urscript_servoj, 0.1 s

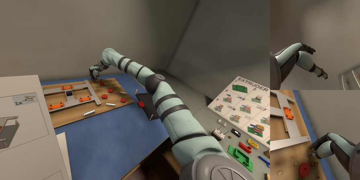R joints 105 56 -73 51 119 -67 7, 770 -250 38, -1 0 -100, 88 47 -1, 3, tips 13 30 104, 20 46 105, 5 46 105. L joints 90 122 -37 113 85 -57 66, 556 430 355, 69 13 -71, -70 -12 -70, 79, tips 12 7 104, 18 -85 106, 3 -85 105. Torso joints 91. Base. Head -42 20. Camera 252 -62 376, 53 -63 -57, -63 -74 24
servoj([1.8265, 0.9743, -1.2756, 0.8923, 2.0747, -1.1702, 0.1275]) # right
rq_move(245) # right
set_thumb([0.013, 0.030, 0.104]) # right
set_index([0.020, 0.046, 0.105]) # right
set_middle([0.005, 0.046, 0.105]) # right
servoj([1.5752, 2.1234, -0.6460, 1.9729, 1.4755, -0.9974, 1.1564]) # left
rq_move(4) # left
set_thumb([0.012, 0.007, 0.104]) # left
set_index([0.018, -0.085, 0.106]) # left
set_middle([0.003, -0.085, 0.105]) # left
set_torso([0.091])
set_base([0.000, 0.000, 0.0000])
set_head([-0.7318, 0.3487])

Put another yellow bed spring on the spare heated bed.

servoj([1.8571, 0.9764, -1.2654, 0.8772, 2.0917, -1.2176, 0.1393]) # right
rq_move(255) # right
set_thumb([0.013, 0.033, 0.104]) # right
set_index([0.019, 0.044, 0.105]) # right
set_middle([0.005, 0.044, 0.104]) # right
set_thumb([0.012, 0.007, 0.105]) # left
set_index([0.018, -0.085, 0.105]) # left
set_middle([0.004, -0.085, 0.105]) # left
set_base([0.000, 0.000, -0.0003])
